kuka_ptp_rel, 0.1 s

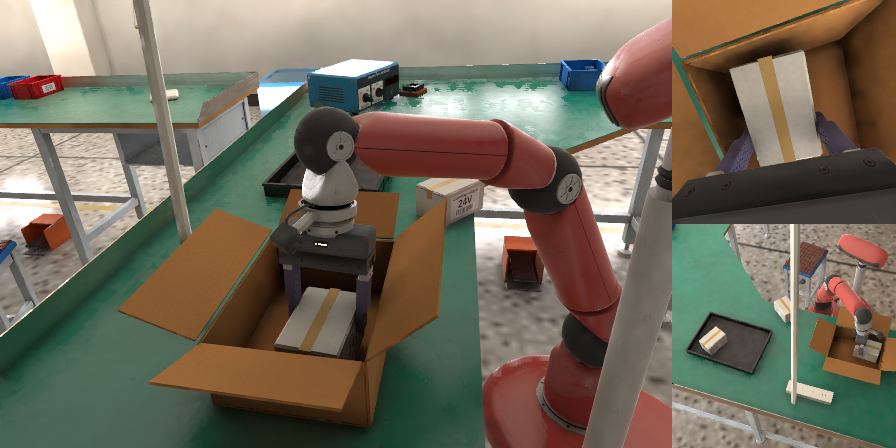R joints -69 20 13 57 3 96 -49, 149 511 77, -10 15 -98, 76 65 2, 79. Torso joints 188. Camera -290 742 475, 76 -44 -47, -53 -84 -7

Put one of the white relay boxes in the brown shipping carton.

PTP_REL {A1 -0.14, A2 -0.01, A3 0.29, A4 0.79, A5 0.14, A6 -0.41, A7 -0.28}
GRIP(61.7)
